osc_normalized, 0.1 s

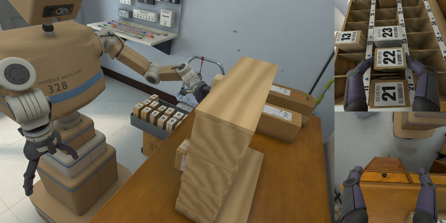R 349 -280 406, 0 0 -100, 0 100 0, 126, tips 0 -74 146, 0 74 147. L 663 163 521, 70 -71 0, 1 1 -100, 61, tips 0 39 146, 0 -39 146. Base. Camera 786 -456 915, -36 73 -58, 86 50 8

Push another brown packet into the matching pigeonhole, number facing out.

[0.000, 0.000, 0.000, 0.000, 0.000, 0.000, -1.00, 0.000, 0.000, 0.000, 0.000, 0.000, 0.000, 0.010, -0.002, -0.001, 0.000, 0.000, 0.000, -0.04, 0.000, 0.012, 0.001, 0.000, -0.017, 0.001, 0.000, 0.000, 0.000]
